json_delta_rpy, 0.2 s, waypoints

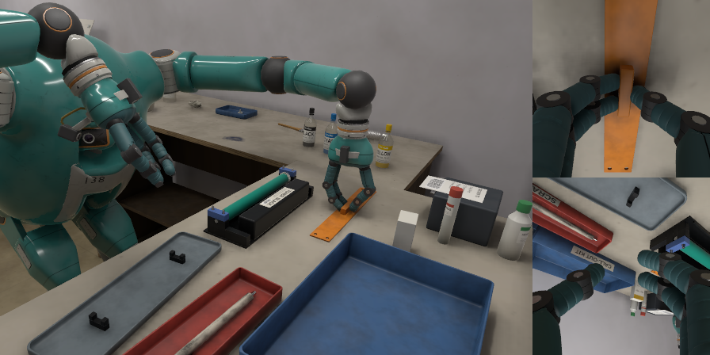R 503 -189 152, 57 19 -80, -56 80 -21, 30, tips 0 -24 145, 12 23 147, -12 23 147. L 682 159 19, 5 1 -100, 100 0 5, 7, tips 0 16 145, 12 -8 146, -12 -8 146. Camera 910 -567 379, -47 79 -39, 85 52 5

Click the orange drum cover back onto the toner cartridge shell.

{"right": {"position": {"x": -0.1, "y": -0.1, "z": 0.4}, "rotation": {"roll": -0.2, "pitch": 0.7, "yaw": -0.2}, "thumb": {"thumb_x": 0.0, "thumb_y": 0.0, "thumb_z": -0.1}, "index": {"index_x": 0.0, "index_y": -0.1, "index_z": 0.1}, "middle": {"middle_x": 0.0, "middle_y": 0.2, "middle_z": -0.1}}, "left": {"position": {"x": -2.2, "y": -0.7, "z": 8.6}, "rotation": {"roll": 0.0, "pitch": 0.1, "yaw": 0.5}, "grip": 0.00, "thumb": {"thumb_x": 0.0, "thumb_y": -38.3, "thumb_z": -25.8}, "index": {"index_x": 0.0, "index_y": 29.7, "index_z": -17.8}, "middle": {"middle_x": 0.0, "middle_y": 28.7, "middle_z": -16.9}}}
